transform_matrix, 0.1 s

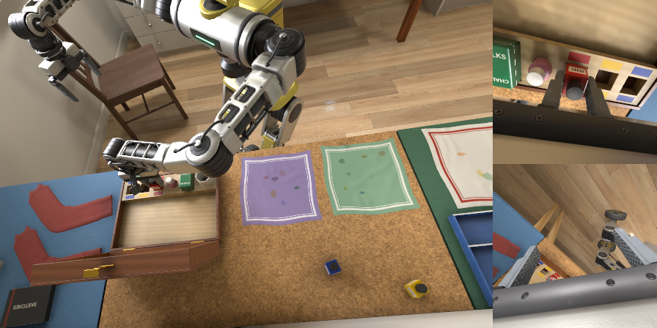R 400 -340 270, 0 0 -100, -95 -31 0, 110. L 478 -11 65, 0 -1 -100, 72 -69 1, 31. Base. Camera 451 545 793, -26 -42 -87, -66 73 -16
right matrix: 0.313 -0.950 -0.002 0.400 -0.950 -0.313 0.002 -0.340 -0.003 0.001 -1.000 0.270; gripper: 0.110
left matrix: 0.693 0.721 0.001 0.478 0.721 -0.693 -0.009 -0.011 -0.006 0.007 -1.000 0.065; gripper: 0.031
base: 0.000 0.000 0.000

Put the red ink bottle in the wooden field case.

left matrix: 0.693 0.721 0.002 0.478 0.720 -0.693 -0.009 -0.012 -0.005 0.008 -1.000 0.054; gripper: 0.022
